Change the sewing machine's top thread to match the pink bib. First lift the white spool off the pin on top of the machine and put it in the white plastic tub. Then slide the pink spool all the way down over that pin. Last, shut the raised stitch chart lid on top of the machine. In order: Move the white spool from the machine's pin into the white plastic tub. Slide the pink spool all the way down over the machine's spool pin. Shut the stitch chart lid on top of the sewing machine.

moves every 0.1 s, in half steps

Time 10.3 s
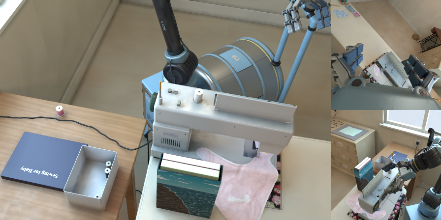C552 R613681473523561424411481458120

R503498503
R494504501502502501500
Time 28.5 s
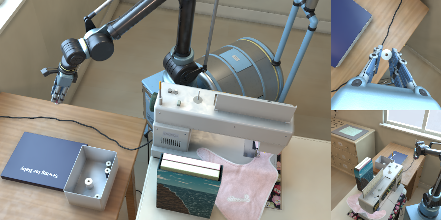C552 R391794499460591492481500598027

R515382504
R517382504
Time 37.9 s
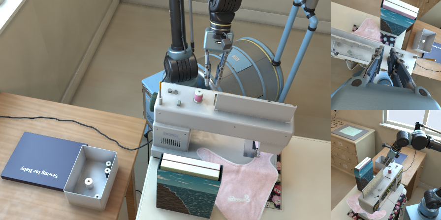C552 R540716452494591459401500513019

R594496419498500499500
R592504422498500499491
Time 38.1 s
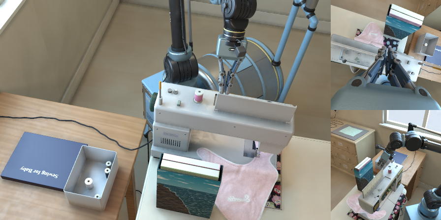C552 R551715441494591458401500513003

R571526442498500499500
R550548461
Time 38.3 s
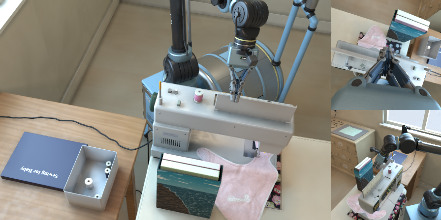C552 R557719436494591458401499514000

R524550483
R511540493
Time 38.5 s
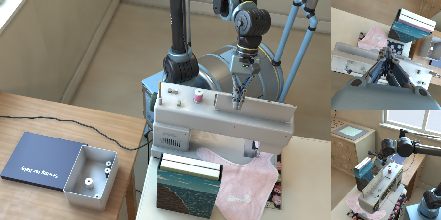C552 R559723434494591458401500514000

R503520503
hold
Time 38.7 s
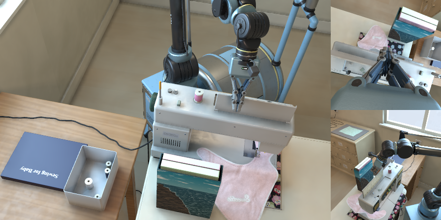C552 R559725434494590458401500513000

hold
hold
R505500509
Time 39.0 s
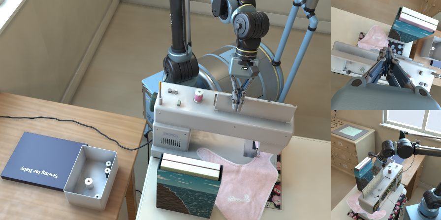C552 R559725434494591458401500513000

R506502521
R510502539
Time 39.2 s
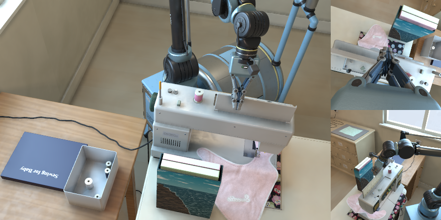C552 R559726436494590458401500513000

R514502550
R516506559
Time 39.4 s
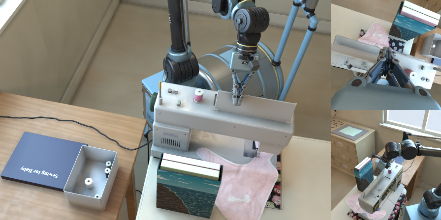C552 R561726441494590458401500513000

R514516558
R513526554
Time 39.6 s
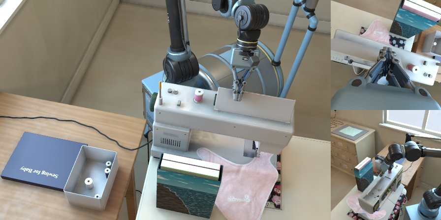C552 R562728447494590457401500514000

R513534544
R511536534
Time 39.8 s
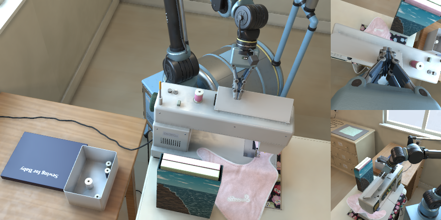C552 R563732451494590457401500513000

R508536528
R506532518
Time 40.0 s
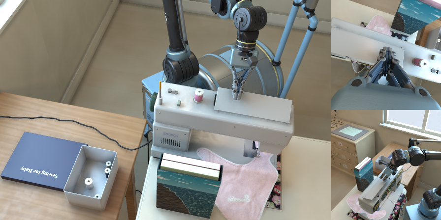C552 R563734453494590457401500513000

R504526511
R505520507
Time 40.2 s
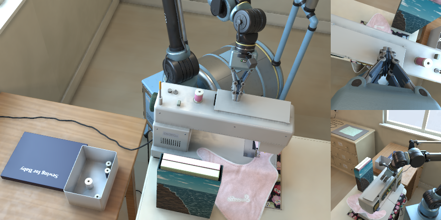C552 R563738454494590458401500513000

R503514505
R505512504
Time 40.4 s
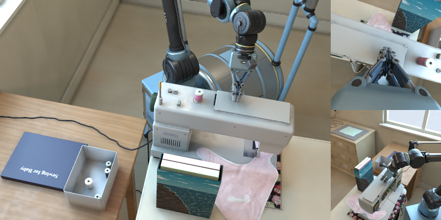C552 R563739454494590458401500513000

R503508503
R503506503
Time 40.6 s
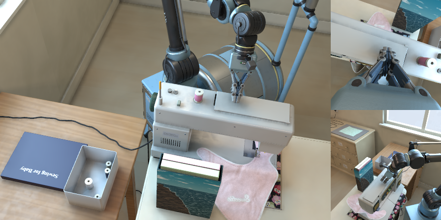C552 R563740455494590458401500513000

hold
R503502503
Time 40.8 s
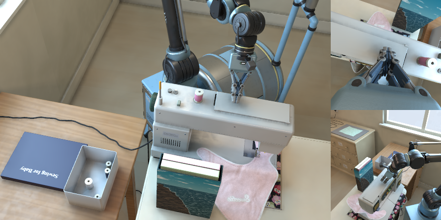C552 R563741455494590458401500513000

R504502501
R504504501
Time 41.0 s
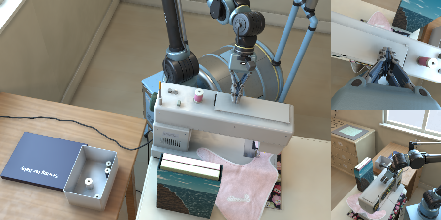C552 R563741455494590458401500513000

hold
R502502501
R502504501
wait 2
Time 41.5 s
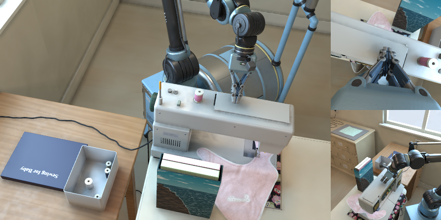C552 R563741455495591458401500513000

R502490501499500502507
R503474503499500502516
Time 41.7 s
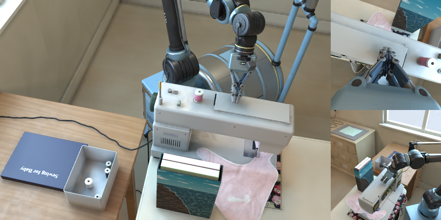C552 R563740455494590457401500513002

R504448508
R506430515500500500540
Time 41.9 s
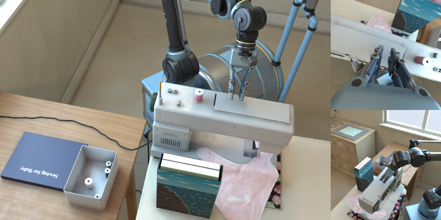C552 R563734455494590457401500513025

R508416532500500500540
R510414547500500500540
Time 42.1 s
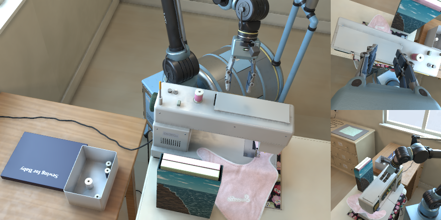C552 R564726459494590458401500513067

R510422554500500500540
R511436550500500500540
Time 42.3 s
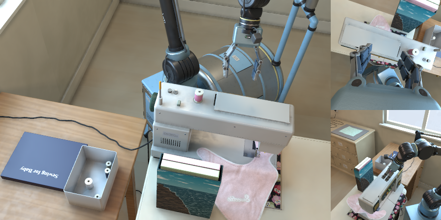C552 R564718464494590457401500513094

R508454538500500500536
R507470526
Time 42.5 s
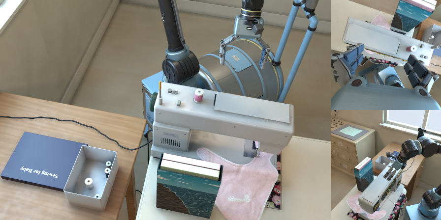C552 R565714467494590457401500513120

R504486514
R505494507
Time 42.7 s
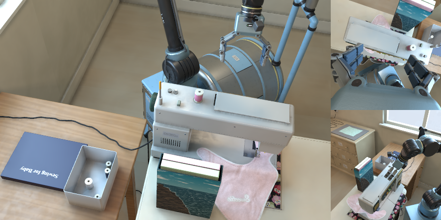C552 R565713468494590457401500513120

hold
hold
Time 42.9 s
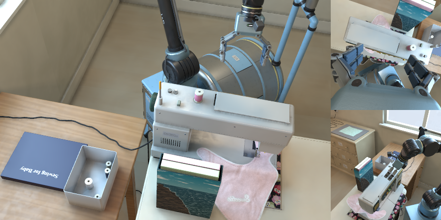C552 R565713468494590457401500513120

hold
hold
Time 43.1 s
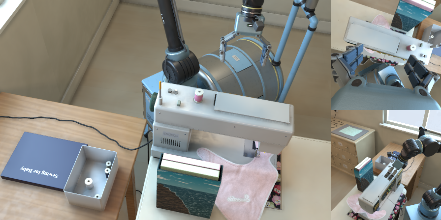C552 R565713468495590457401500513120

hold
hold
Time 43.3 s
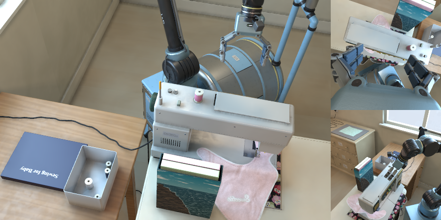C552 R565713468495590457401500513120

hold
hold
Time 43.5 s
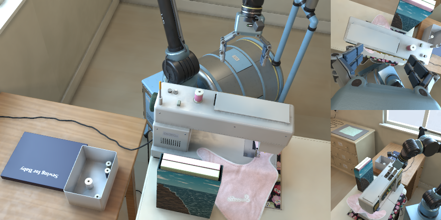C552 R565713468495590457401500513120

done
